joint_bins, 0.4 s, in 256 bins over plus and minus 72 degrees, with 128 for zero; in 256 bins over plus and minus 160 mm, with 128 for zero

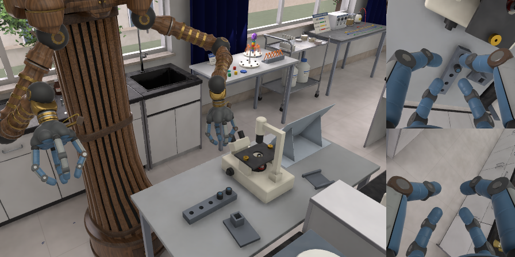R joints -87 -41 104 133 29 -91 109, 623 -519 469, 67 -21 -71, -20 -97 10, 50, tips 0 -35 179, 35 0 179, 0 35 179, -35 0 179. L joints 57 68 -104 110 56 -77 -62, 652 220 254, 19 -5 -98, 51 86 5, 46, tips 0 33 179, 33 0 179, 0 -32 179, -33 0 179. Torso joints 582. Base. Camera 1412 -750 1073, -60 61 -52, 72 70 -2

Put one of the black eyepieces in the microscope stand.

128 128 128 128 128 128 128 65 128 128 128 128 128 128 128 128 128 128 128 128 100 125 129 95 135 134 103 59 128 128 128 128 128 128 128 128 128 128 128 128 128 128 128 128
